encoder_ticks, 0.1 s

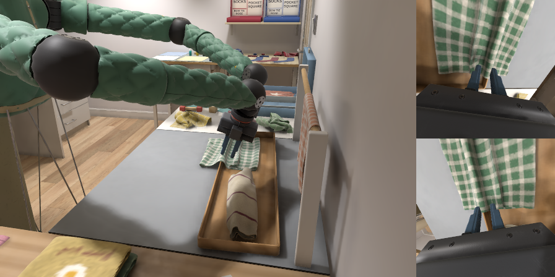R joints 82 32 -100 82 -75 78 -38, 823 -106 57, -29 17 -94, 95 -6 -31, 22. L joints 81 28 -98 78 -80 86 -43, 836 94 57, -31 -4 -95, -95 5 31, 22. Torso joints 718. Base. Camera 875 -1063 494, -11 92 -38, 99 12 -1
2982,2410,910,2984,1190,2937,1616,22,2968,2363,935,2939,1133,3025,1556,22,718,0,0,2048

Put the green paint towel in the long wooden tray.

2996,2435,901,3055,1144,2900,1664,25,2977,2396,933,3016,1093,2987,1600,23,718,0,0,2048
